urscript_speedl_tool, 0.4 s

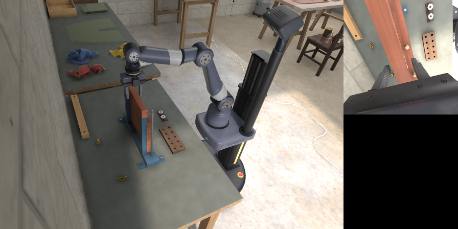R -137 701 918, 0 100 0, 90 0 43, 55. Base. Camera 1789, 5 67 75, 100 -7 0

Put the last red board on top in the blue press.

speedl(in_tool([0.000, 0.000, -0.001, 0.00, 0.00, 0.00]), a=5)
rq_move(217)
set_base([0.000, 0.000, 0.000])
